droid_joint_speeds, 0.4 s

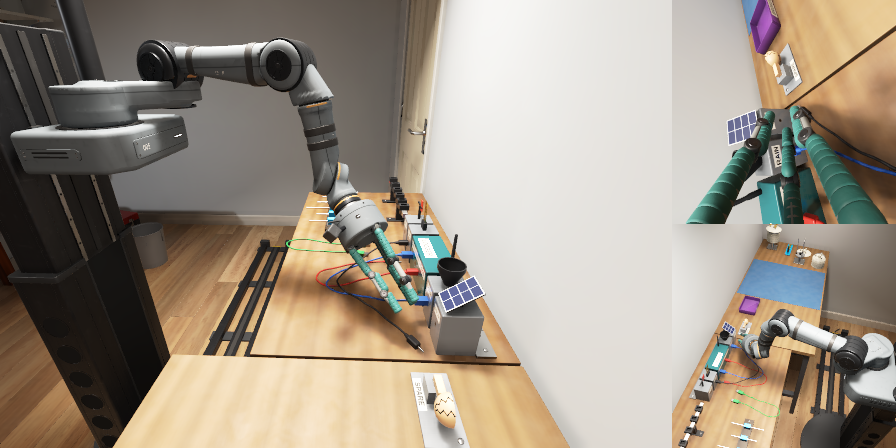R joints -42 58 83 86 57 -54 -146, 681 -191 84, 50 -66 -57, -86 -30 -41, 29. Torso joints 892. Base. Camera 578 -666 457, -4 90 -42, 100 5 -1

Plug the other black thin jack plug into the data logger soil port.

[0.16, -0.09, 0.19, -0.21, -0.13, 0.05, 0.00, 0.77, 0.000, 0.000, 0.000, 0.000]
